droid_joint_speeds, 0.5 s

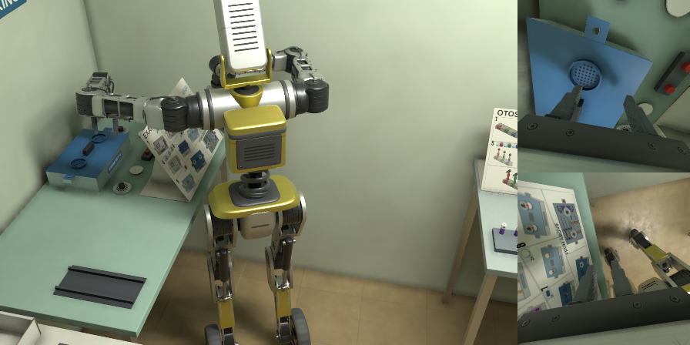R joints 86 8 -83 111 -92 97 -53, 300 40 1021, 0 0 -100, -40 -92 0, 26. L joints 89 63 -104 72 -90 83 -12, 457 474 931, -12 9 -99, -37 -93 -4, 70. Torso joints 461. Base. Camera -1438 293 2105, 78 -17 -61, -23 -97 -1

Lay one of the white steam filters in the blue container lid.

[0.00, 0.00, 0.00, 0.00, -0.01, 0.00, 0.00, 0.77, -0.13, -0.29, 0.02, 0.10, -0.07, -0.64, 0.67, 0.37, 0.002, 0.000, 0.000, 0.000]
